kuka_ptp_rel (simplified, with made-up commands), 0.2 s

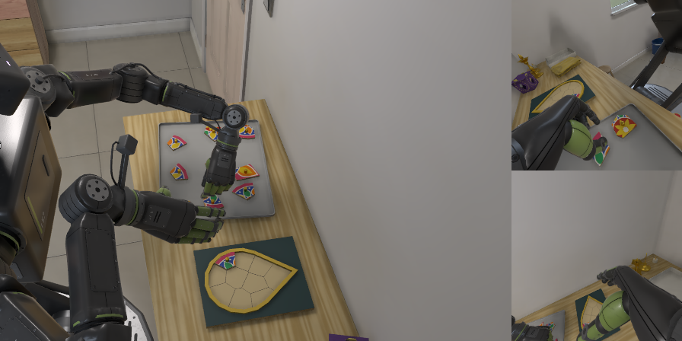R joints 105 48 -69 143 -112 91 -39, 387 -74 449, 33 65 -68, 87 -49 -6, 96, tips 15 -12 123, 21 106 124, 4 106 125, -13 107 122, -28 104 102. L joints 49 44 -56 72 103 -90 -69, 421 243 81, -33 2 -95, 7 100 -1, 14, tips 15 -26 124, 15 -67 125, 7 -43 74, -10 -40 66, -22 -39 59. Torso joints 394. Base. Camera 390 -673 1264, 12 63 -77, 99 -9 8

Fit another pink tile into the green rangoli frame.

L: PTP_REL {A1 -2.80, A2 5.05, A3 2.06, A4 -0.64, A5 1.68, A6 -0.63, A7 -3.64}
